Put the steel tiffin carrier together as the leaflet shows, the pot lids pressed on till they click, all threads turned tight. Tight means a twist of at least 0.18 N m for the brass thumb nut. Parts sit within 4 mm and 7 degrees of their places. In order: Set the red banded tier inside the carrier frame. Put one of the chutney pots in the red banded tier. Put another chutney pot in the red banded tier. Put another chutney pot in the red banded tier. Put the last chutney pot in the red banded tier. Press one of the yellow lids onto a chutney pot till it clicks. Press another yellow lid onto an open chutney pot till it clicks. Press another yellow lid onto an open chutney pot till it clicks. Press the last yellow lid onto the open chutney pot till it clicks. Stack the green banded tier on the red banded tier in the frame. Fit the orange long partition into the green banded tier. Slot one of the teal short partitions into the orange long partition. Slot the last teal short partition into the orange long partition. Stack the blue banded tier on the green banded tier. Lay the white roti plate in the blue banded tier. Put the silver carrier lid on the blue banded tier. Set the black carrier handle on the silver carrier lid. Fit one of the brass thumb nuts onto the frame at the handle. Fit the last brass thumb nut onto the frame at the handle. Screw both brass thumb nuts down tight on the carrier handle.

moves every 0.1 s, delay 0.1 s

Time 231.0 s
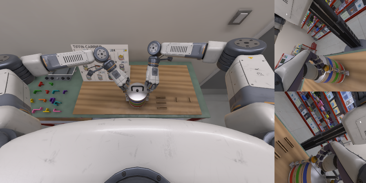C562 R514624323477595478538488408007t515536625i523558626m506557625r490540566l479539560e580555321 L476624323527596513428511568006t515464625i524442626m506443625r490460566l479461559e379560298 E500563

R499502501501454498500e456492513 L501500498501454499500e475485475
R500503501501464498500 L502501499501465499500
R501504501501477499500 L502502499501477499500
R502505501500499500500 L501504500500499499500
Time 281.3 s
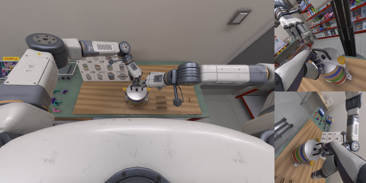C562 R515611317501596527401496515068t515494625i519601625m505554603r490540566l479539560e620556293 L491631335501598479430516569000t517455621i524445624m506447622r490460559l479460554e416556323 E500563

hold
Lr499499499l500499498
Rm500500498
hold
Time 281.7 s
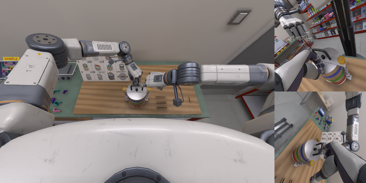C562 R515611317501596527401496515072t515488623i515606624m506544575r490540566l479539560e620556293 L491631335501598479430516569000t517455621i524445624m506447622r490458557l478459551e416556323 E500563

L498514500r500498499
L498515500
L498517500
Rt500516502i500490502
R500499503t500518502i500488502
Rt500515501i500487501 L497517501t500499500i499503499m500501501
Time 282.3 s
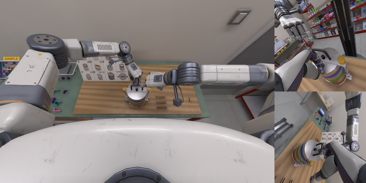C562 R515611317501596527401496515066t515492624i515603625m506544575r490540566l479539560e620556293 L491631336502598479430516569000t516454621i524446624m506447621r490457556l478458551e416556323 E500563

R500498503t500511500i500489500 L497518501
R499498503t500512500i500490500 Lt500498499
R499498503t500513500i500490500 Li499504499m500502501
R499498504t500510500i500489500 Lt500497499
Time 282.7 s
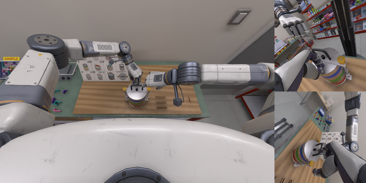C562 R515610317501596527401496515038t515512625i515586626m506544575r490540566l479539560e620556293 L491631336502598479430516569000t516454621i523446624m506447621r490457556l478458551e416557323 E500563

R500498504t500502500i500490500 Lt500496499i499504499
R500498504t500502500i500495500 Lm500502501
R500498503t500502499i500496499
R499498503t501513497i501487497m500500497r500501498l500500498 Lt500497499
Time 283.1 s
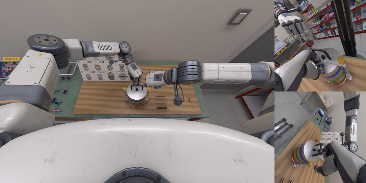C562 R515609317501596527401496515025t515520625i515574626m506544574r490540566l479539560e620555293 L491631336502598478430517569000t517454621i523446624m506447621r490457556l478458551e416557323 E500563

R499498503t500503499i500495499m500500499r499500500l501500500
R499498504t500497501i499503501m500500501r500500501l500500501 Lt500498499i499503499m500501501
R499498504l500500501 Lt500498500
R494496505500501499500
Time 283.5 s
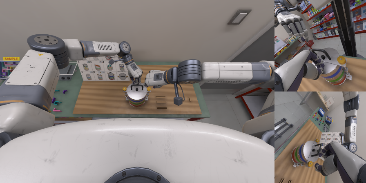C562 R514607317501596527401496515019t515523624i515571625m506543574r490540566l479539560e620554294 L491631336502598478430517569000t517454621i523446624m506448621r490457556l478458551e416557323 E500563

R482493506500502499500
R467491509500503499500e467498537
R453494511499503499500
R445499512500504499500 Lt500499500
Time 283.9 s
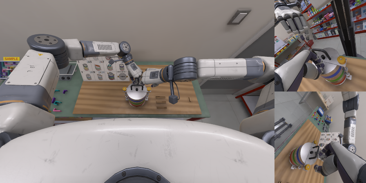C562 R506604318502596527402498518022t515521625i515572626m506544574r490540566l479539560e608554306 L491631336502598479430516569000t517454621i523446624m506447621r490457556l478458551e416557323 E500563

R441504512500505499500 Li499503499m500501502
R443508512500505499500 Lt499500500
R448513511500504499500
R459518510500503499500e453512517 Lm500500502
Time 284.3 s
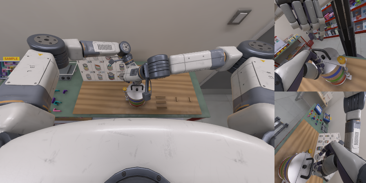C562 R485606322506596527403499524022t515521625i515572626m506544574r490540566l479539560e584559320 L491631336502598479430517569000t517454621i523446624m506447621r490457556l478458551e416557323 E500563

R473523507e469514508 L496518500500500502500m500501502
R487530505500501500500e486517501 Lt500498499
R496542503e496526495
R500545503e500529492 Li499503499
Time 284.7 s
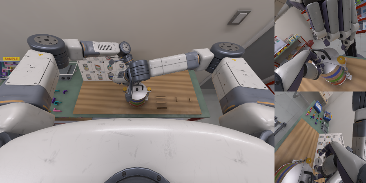C562 R475615323508596527403500526022t515521625i515572626m506544574r490540566l479539560e576566322 L491631336502598479430516569000t516454621i523446624m506448621r490457556l478458551e416557323 E500563

R500539503e501523493 Lt500496499i499504499m500502501
R500526504 Lt500494499i499505499
R500513503 Lt500494498
Lt500495499i499504499
